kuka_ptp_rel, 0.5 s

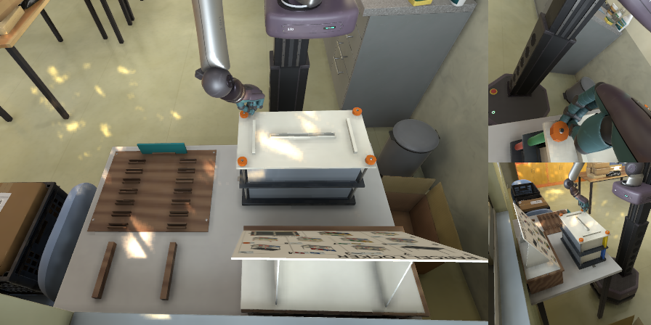R joints 57 61 32 99 156 -67 27, 333 -168 254, -1 2 -100, -78 63 2, 0, tips 8 51 117, 23 55 124, 6 56 127, -10 43 57, -22 41 52. Torso joints 923. Base. Camera 1000 -123 917, -57 -6 -82, -3 100 -6

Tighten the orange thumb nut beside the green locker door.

PTP_REL {A1 0.02, A2 -0.05, A3 0.03, A4 0.07, A5 0.00, A6 0.03, A7 0.03}
GRIP(49.7)
SET_thumb({thumb_x 4.3, thumb_y -37.0, thumb_z 6.0})
SET_index({index_x 0.8, index_y 14.9, index_z 1.4})
SET_middle({middle_x 0.5, middle_y 18.0, middle_z 1.7})
SET_ring({ring_x 0.1, ring_y -0.8, ring_z 4.7})
SET_little({little_x -0.2, little_y -2.2, little_z 5.6})
SET_base({forward 0.0, left 0.1, turn_left 0.05})
